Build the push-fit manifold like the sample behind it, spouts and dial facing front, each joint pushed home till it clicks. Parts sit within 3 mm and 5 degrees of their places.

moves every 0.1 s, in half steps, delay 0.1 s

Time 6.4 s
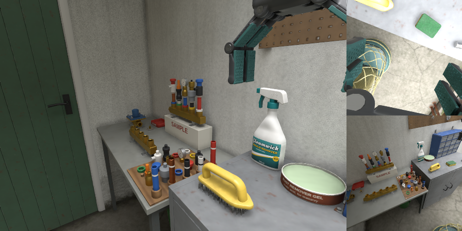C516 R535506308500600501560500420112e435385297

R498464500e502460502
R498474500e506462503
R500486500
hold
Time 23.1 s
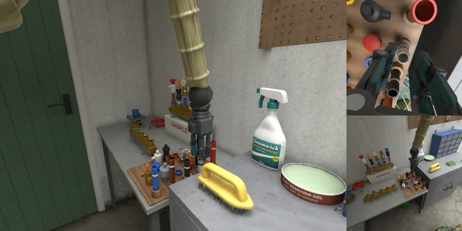C516 R524585411500600500552500415034e492419369

R498542500
R500532500500500500500
R498520500
hold
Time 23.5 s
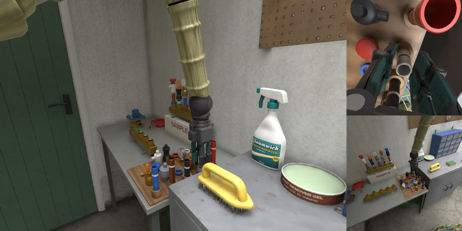C516 R524593411500600500552500415034e495426373

hold
R500498498500500500466
hold
hold
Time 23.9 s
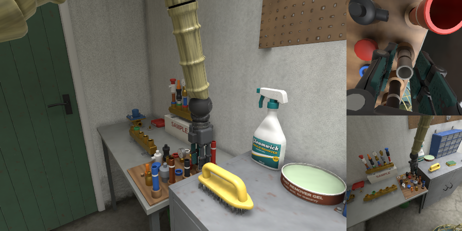C516 R523594411500600500552500415034e495426373

hold
hold
hold
hold
R498476500
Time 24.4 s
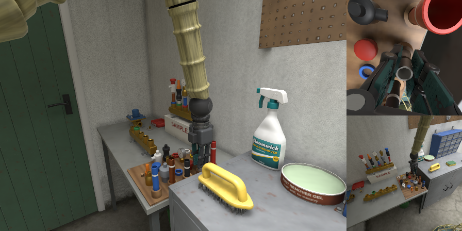C516 R524594411500600500552500415018e495426373

R498448502
R493418507
R486406514e465436468
R466416535e453446484
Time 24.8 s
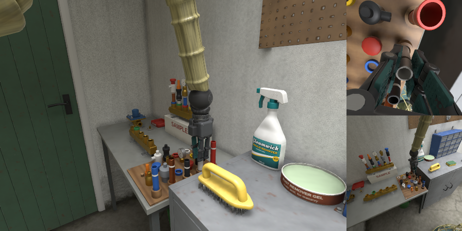C516 R523585412500600500552500415018e492419369

R449440557
R435462573
R430474580
R428480582
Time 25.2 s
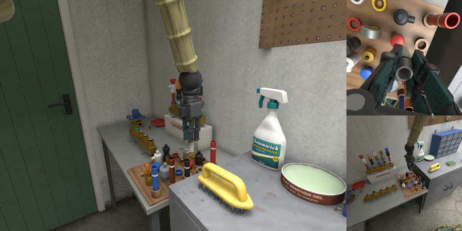C516 R513570423500600500552500415018e480410370

R428480580
R428482580
R428482578
R428480580
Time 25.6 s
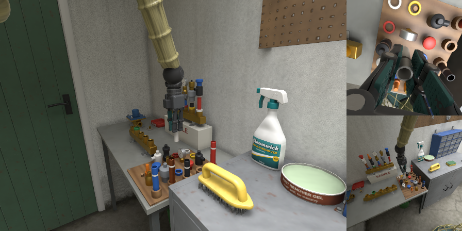C516 R498566440500600499552499415018e466411378

R428478582
R428480580
R430482578
R430480580
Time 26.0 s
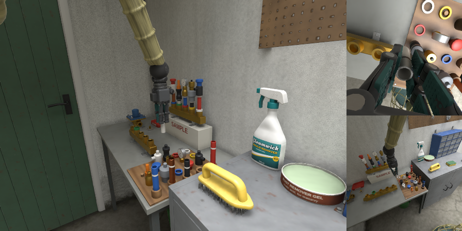C516 R482562457500600499552499415018e453414384

R430480580
R428480580
R428482580
R428480580
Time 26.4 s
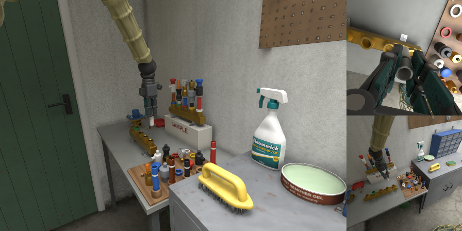C516 R466558475500600499552499415018e441419391

R430482578
R430488580
R431502576
R439532569
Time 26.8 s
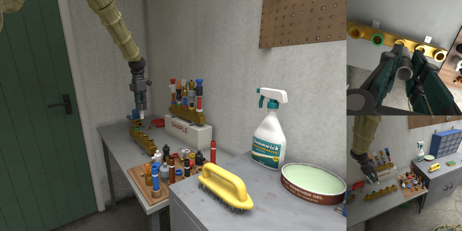C516 R451554492500600499552499415018e431427397

R453560553
R474570530
R491560511
R500534500
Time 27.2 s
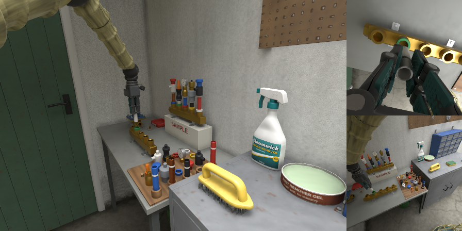C516 R440564504500600499552499415018e426441404

hold
hold
hold
R502510498
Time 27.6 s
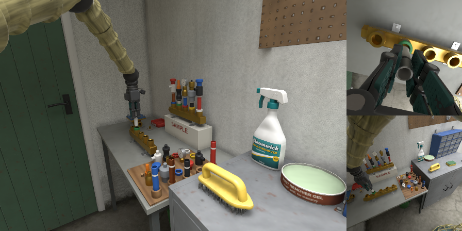C516 R440569504500600500552500415018e426443406

R502518498498500500500
R500524498
R500524500
R498526498
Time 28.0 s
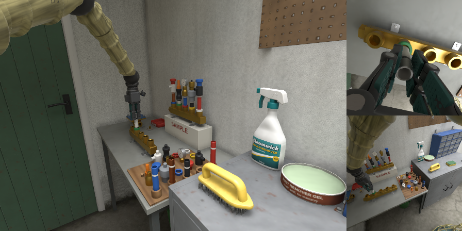C516 R440572504500600499552499415018e427446407

R498526500
R498532500
R500542498
R500546498
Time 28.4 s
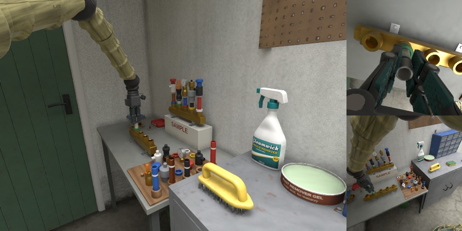C516 R440578504500600499552499415018e427450408

R500544498
R500540498500500498500
hold
hold
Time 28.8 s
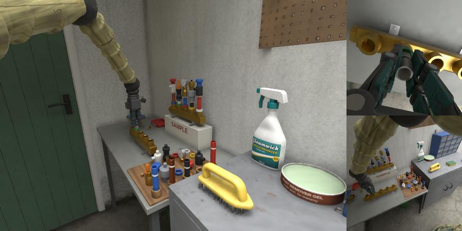C516 R440581504500600500552500415018e427453409

R500520498
R500502498
R500496498
hold
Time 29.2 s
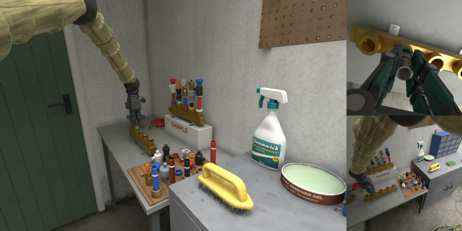C516 R440581504500600500552500415018e427452409

hold
R500496498498500500511
hold
hold
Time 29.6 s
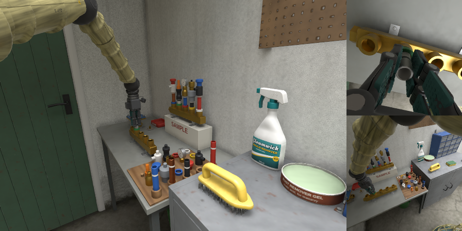C516 R440581504500600500552500415018e427451409

hold
R500486500
R500462500
R505434491
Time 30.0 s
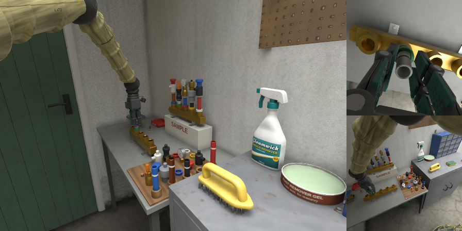C516 R440580503500600499552499415029e427451408

R515416476
R530424456
R547454431
R559488415
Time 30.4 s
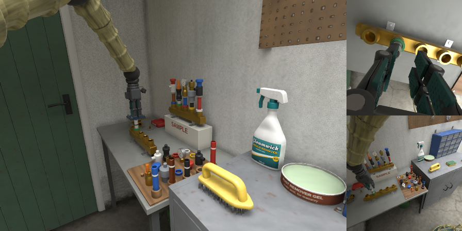C516 R443565498500600499552499415029e427437403

R563512411e544450468
R561526411500500500517
R561530411
R561530411
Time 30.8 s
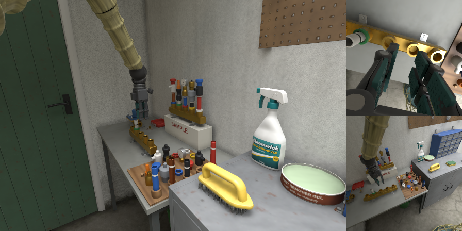C516 R456566480500600500552500415033e436425395

R559530411
R558530409
R561528411
R561528411
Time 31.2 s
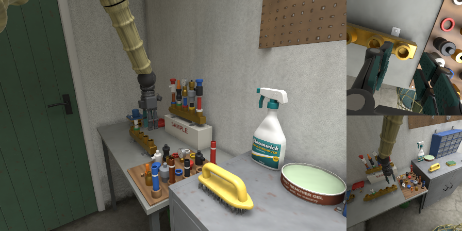C516 R470572461500600500552500415046e447420390

R559530411
R559530411
R559528411
R561532411
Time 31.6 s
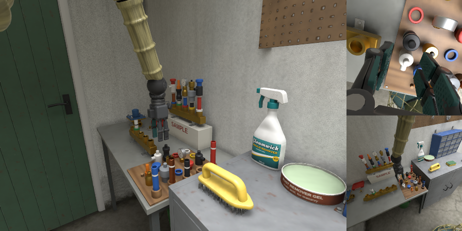C516 R483579442500600500552500415046e459418386

R557538414
R552550420
R547562431
R535568447
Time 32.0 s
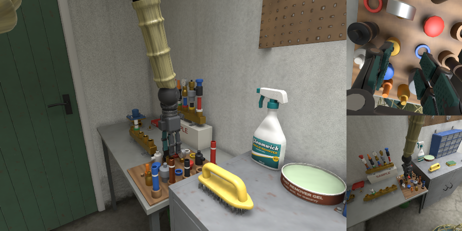C516 R496587423500600500552500415046e473419381

R517564474
R505546489
R500518498
R498502500
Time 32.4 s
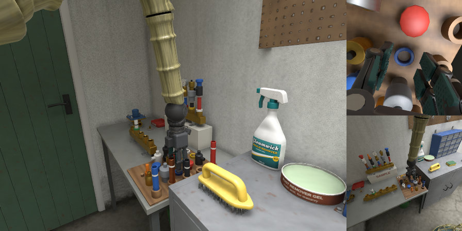C516 R501601416500600500552500415046e481429384

hold
hold
hold
hold
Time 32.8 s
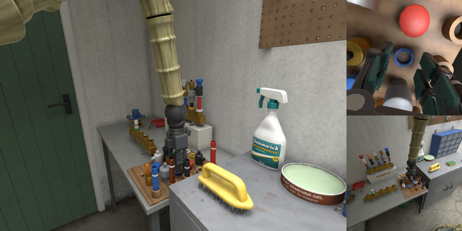C516 R501601416500600500552500415046e481429384

R498498502
R498498502
hold
hold
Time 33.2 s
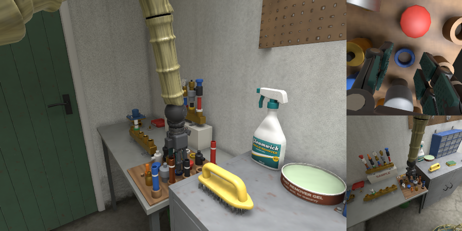C516 R501601416500600500552500415046e481429384

R500510498
R500522498
R500526500
R500522500
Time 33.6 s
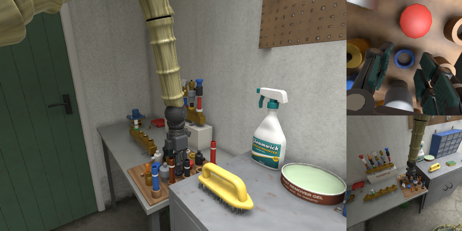C516 R501603416500600500552500415046e482431385

hold
R498502500
R498500500502500500482
hold
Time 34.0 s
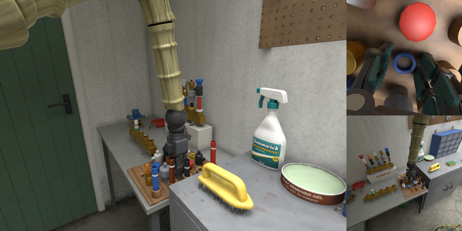C516 R501606416500600500552500415046e482434387

hold
hold
hold
hold
hold
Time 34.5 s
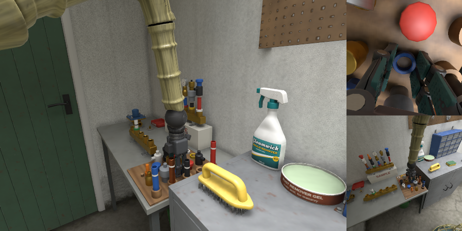C516 R501606416500600500552500415033e483434386

hold
R500500498
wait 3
R500476500498500500490
R498450502
R488426516500500500500
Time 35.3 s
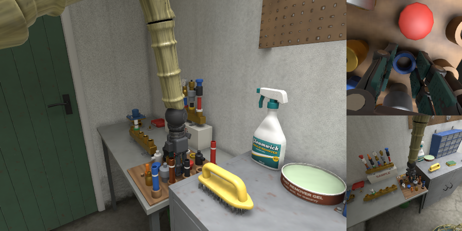C516 R501603416500600500552500415032e482432386

R476418531
R463424555
R453440571
R446458582
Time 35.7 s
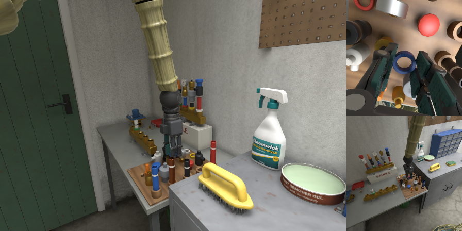C516 R495587425500600500552500415032e473420382

R445470584
R443476586e451504523
R443478586
R441480587
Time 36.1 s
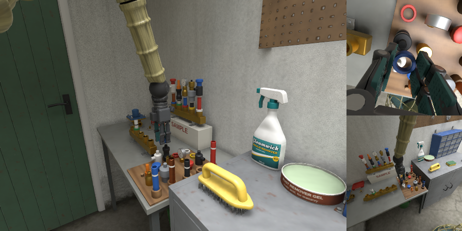C516 R483580443500600499552499415032e460419386

R441480587
R441480587
R441480587
R443482586
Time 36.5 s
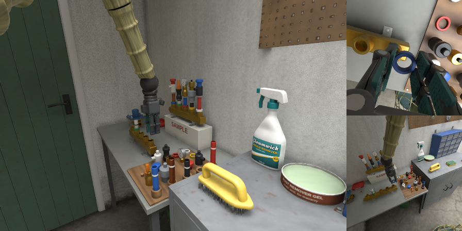C516 R469576462500600499552499415032e448422392

R443482586
R441480589
R441480587502500500500
R441480587
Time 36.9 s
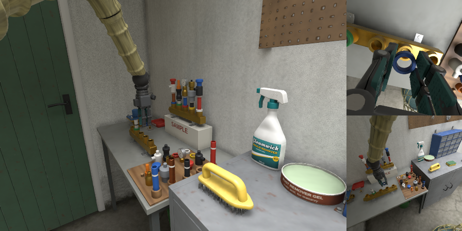C516 R457572481500600499552499415032e438429398

R441480587
R441482589
R443486586
R441494587
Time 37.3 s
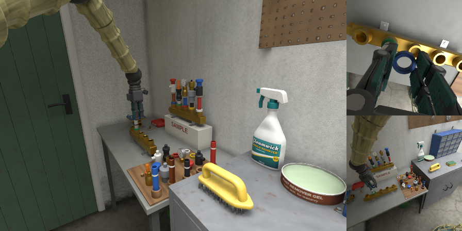C516 R444568500500600499552499415032e429438403

R444510582e500576530
R453542569e508588531
R470570550
R483574526
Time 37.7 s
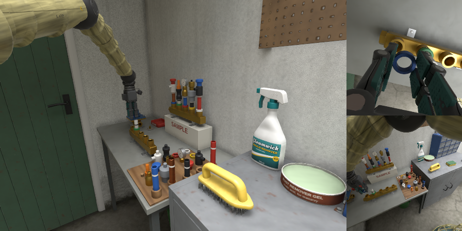C516 R433573516500600499552499415032e427455410

R495558507
R500532498
hold
hold
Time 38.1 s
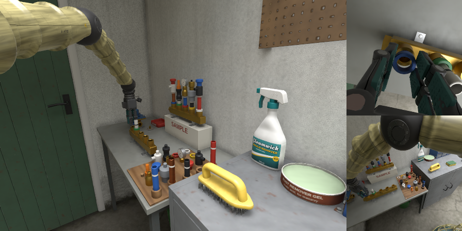C516 R431583518500600500552500415032e426467413

hold
R502512500
R502522500
R502522500
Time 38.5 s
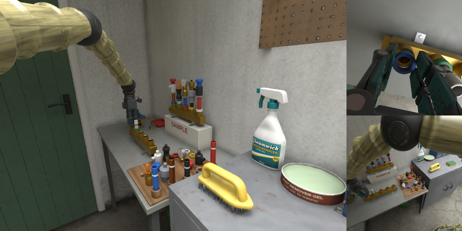C516 R431585518500600500552500415032e426467413

R500514500
hold
hold
R500502500500500500511
